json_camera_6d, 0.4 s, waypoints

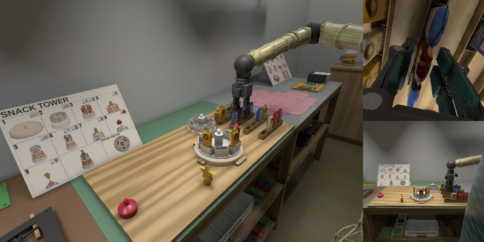R 295 -45 970, 6 91 42, 69 26 -67, 34. Base. Camera 1246, -5 -91 -42
{"arm": {"position": [0.295, -0.045, 0.970], "rotation": [0.720, -0.327, 0.612, 0.692, 0.263, -0.672], "gripper": 0.034}, "base": [0.000, 0.000, 0.000]}

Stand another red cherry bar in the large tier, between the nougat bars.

{"arm": {"position": [0.295, -0.045, 0.971], "rotation": [0.725, -0.328, 0.606, 0.687, 0.269, -0.675], "gripper": 0.008}, "base": [0.000, 0.000, 0.000]}
